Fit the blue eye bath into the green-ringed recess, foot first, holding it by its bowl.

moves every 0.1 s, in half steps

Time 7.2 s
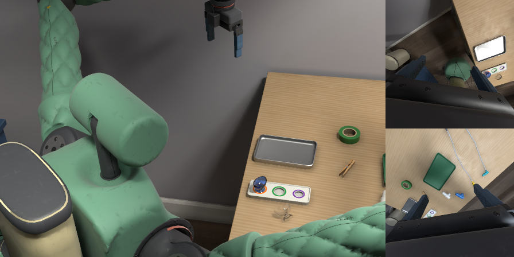C539 R650731549500600500561500421110e607694431 L510739636500600500561500421110e388705664

R498498498 L498498498500500500495
L503502484500498500500
L508512462500496500486
L515522433500492500500
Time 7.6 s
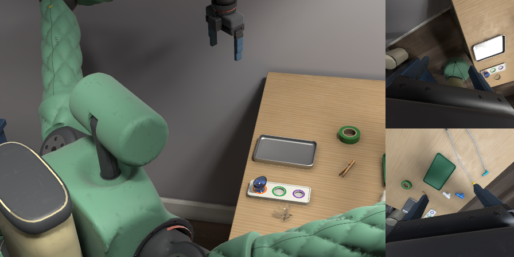C539 R650731549500600500561500421110e607694431 L511741631500600500563500422096e390705664

R500498496 L520532411500488500491e550480500
L523538401500486500500e560474497
L523540397500486500490e566472495
L523540393500486500500e574474494
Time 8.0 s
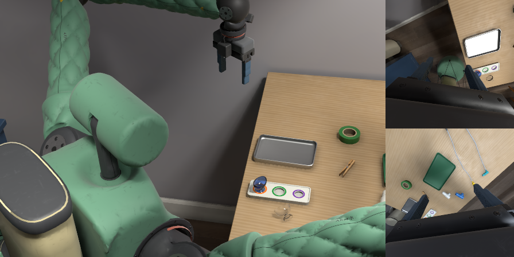C539 R650731549500600500561500421110e607694431 L516750611499600500570501429077e400700663

L523538395500486500491e578472492
L523540395500486500500e586474490
L523540397498486498496e589476486
L523540395498486498500e593476483
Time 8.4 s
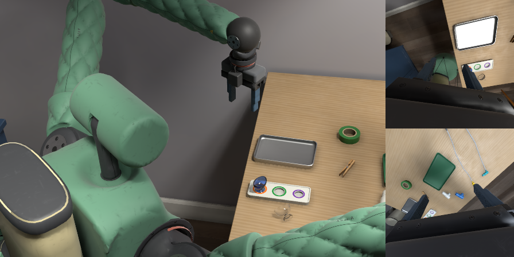C539 R650731549500600500561500421110e607694431 L521759590500600500577501437064e415693661

L523540397498486498500e597476479
L523544399500486500500e605478475
L521548401500486500500e607482471
R498496500 L521554403500486500500e609488471
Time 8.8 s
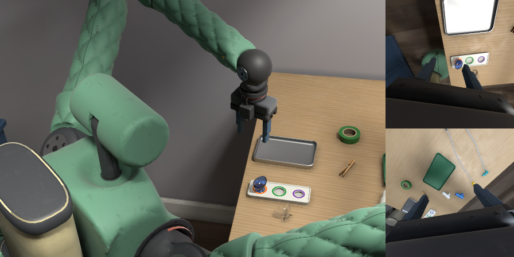C539 R650731549500600500561500421110e607694431 L526769569499600501583501445064e436686655

L520560413498486498500e605496469
L514564427498488498500e595504471
L509562447498490498500e577514478
L505550470
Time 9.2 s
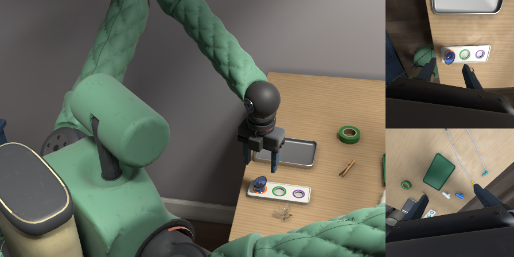C539 R650731549500600500561500421110e607694431 L530782555500600500588500452064e455685648

L501532486500496500500
L498516496500498500500
hold
hold
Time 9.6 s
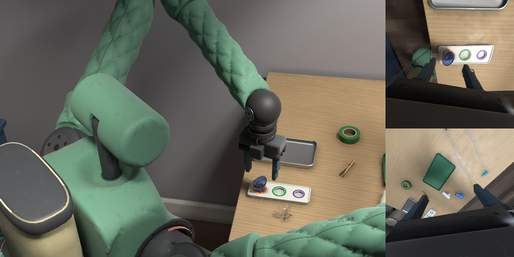C539 R650731549500600500561500421110e607694431 L530786554500600500588501453064e459687647

hold
L498498500
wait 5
L494496500
hold
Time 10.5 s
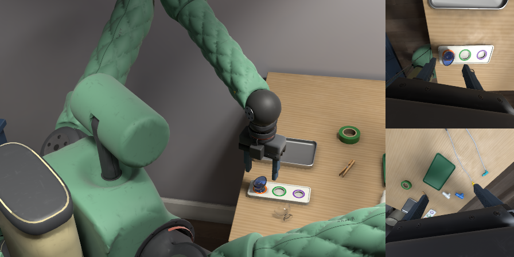C539 R650731549500600500561500421110e607694431 L530786554500600500588500453064e459687647

L496496500
hold
hold
L496506502500508498496
L492516504500518498490
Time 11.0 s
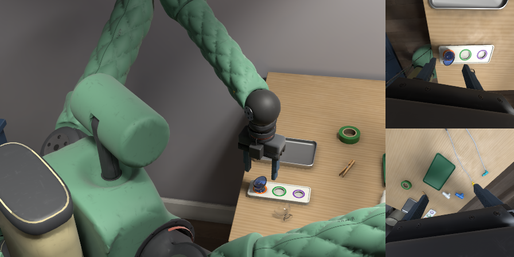C539 R650731549500600500561500421110e607694431 L530786554500600500588500453064e458687648

L492526504500526500500
L494532504500528500494
L498536502500520500500e518532509
L498534500500508500497e518524505
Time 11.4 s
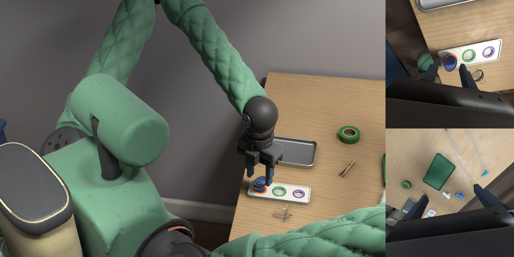C539 R650731549500600500561500421110e607694431 L529793555500600500578500437048e460693650

L498526498500502500500e518520503
L498516500e510518508
L498506500e506510504
hold
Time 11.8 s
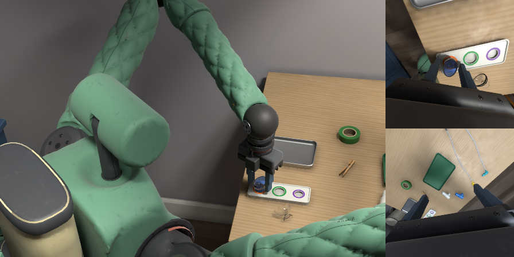C539 R650731549500600500561500421110e607694431 L529797555500600500577500436045e462694650

hold
L498496500500500498482
hold
L496498500500500500500
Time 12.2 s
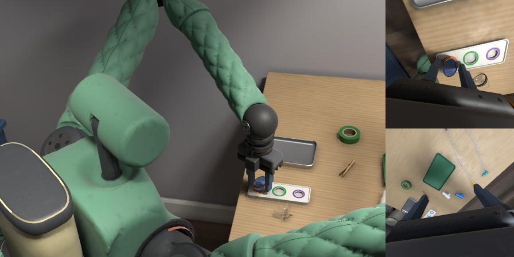C539 R650731549500600500561500421110e607694431 L529797554500600500577500436045e462694650

hold
L498498500
hold
hold
L498498500500500500493
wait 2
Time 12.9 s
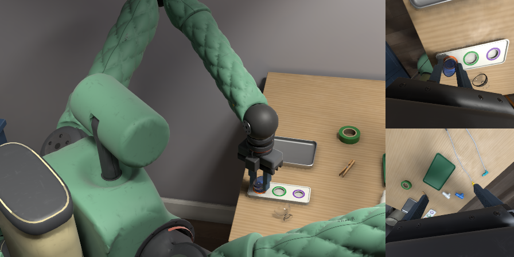C539 R650731549500600500561500421110e607694431 L529797555500600500577500436031e463694650

L496486500
L498476500
L502470498
L510472496
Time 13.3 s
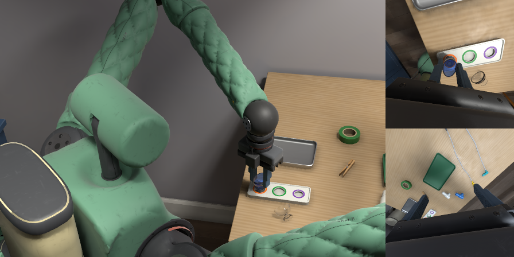C539 R650731549500600500561500421110e607694431 L529794554500600500577500436031e461693650

L526480493
L540486490
L545496488e539506484
L543502488e541508484
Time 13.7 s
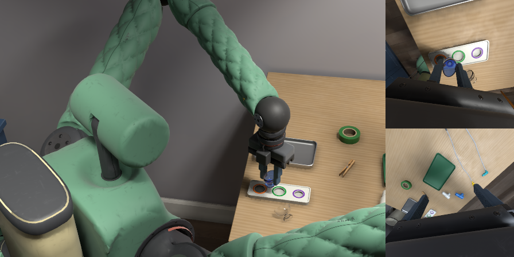C539 R650731549500600500561500421110e607694431 L537791552500600500577500436031e466692647

L530506491e534512490
L514508495e522516497
L504506500e512514501
hold
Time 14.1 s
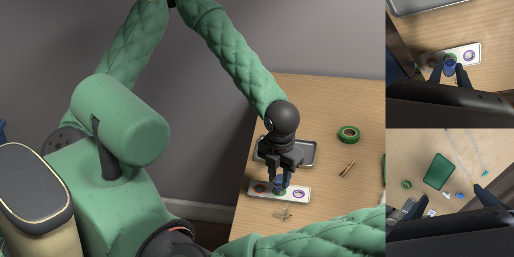C539 R650731549500600500561500421110e607694431 L542793551500600500577500436031e470693645

hold
hold
hold
hold
L496502498
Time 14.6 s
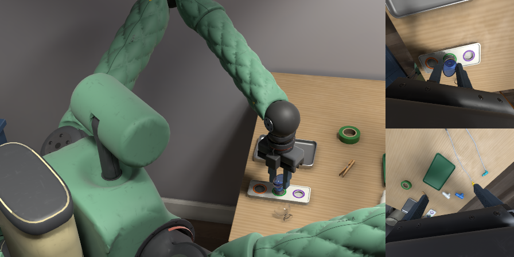C539 R650731549500600500561500421110e607694431 L542793551500600500577500436031e471693645

L496506498
L498510498
L498510500
L498510500
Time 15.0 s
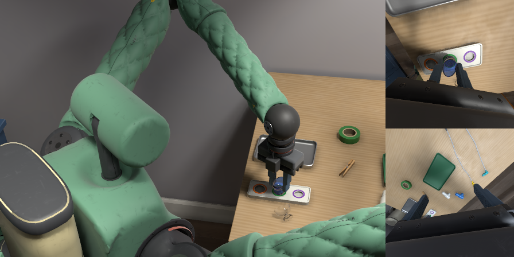C539 R650731549500600500561500421110e607694431 L542796551500600500577500436031e472694645

L498508500
L498508500
L498508500
hold
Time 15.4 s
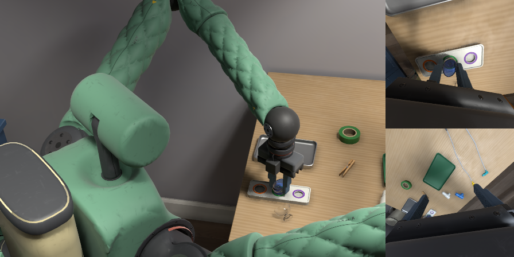C539 R650731549500600500561500421110e607694431 L542797551500600500577500436031e473695645

L498498500
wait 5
L496498500500500500513
hold
hold
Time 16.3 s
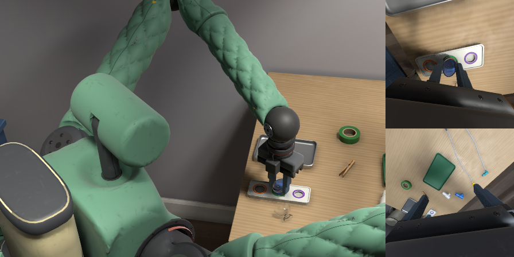C539 R650731549500600500561500421110e607694431 L542797551500600500577500436035e473695645

hold
L498496498
L498490498
L498482500500500498524
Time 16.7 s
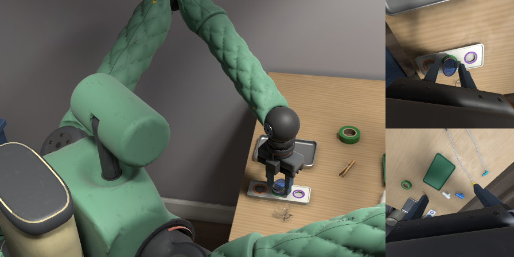C539 R650731549500600500561500421110e607694431 L542797551500600500577500436044e473695645

L498470500
L498458500500500500531
L498442500
L496428500500500500521e478478499
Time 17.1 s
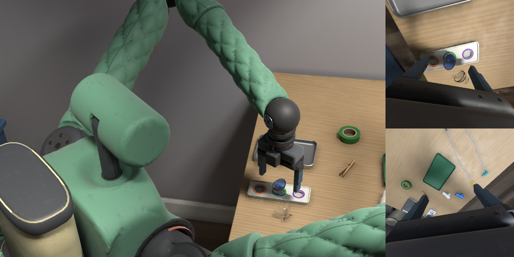C539 R650731549500600500561500421110e607694431 L542789551500600500577500436096e469692645

L498424500e476474499
L498430500e482478497
L498450500e490490498
L498470500e496498500
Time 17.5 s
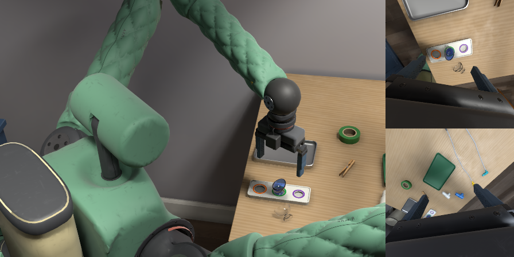C539 R650731549500600500561500421110e607694431 L542775551501600500577500436110e464686644

L498484500e502504502
hold
hold
hold
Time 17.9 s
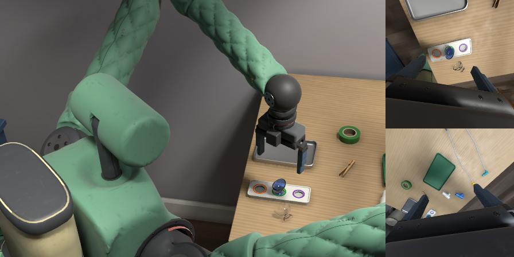C539 R650731549500600500561500421110e607694431 L542774551500600500577500436110e464685644

hold
hold
hold
hold
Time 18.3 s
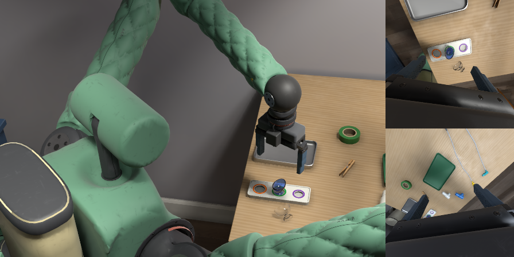C539 R650731549500600500561500421110e607694431 L542774551500600500577500436110e464685644

hold
hold
hold
hold
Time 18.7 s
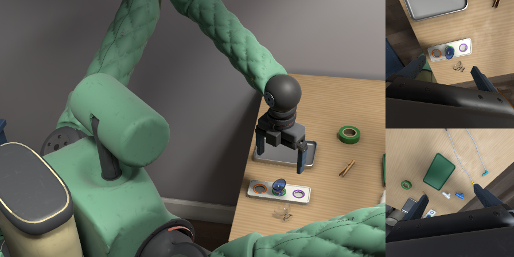C539 R650731549500600500561500421110e607694431 L542774551500600500577500436110e464685644

done
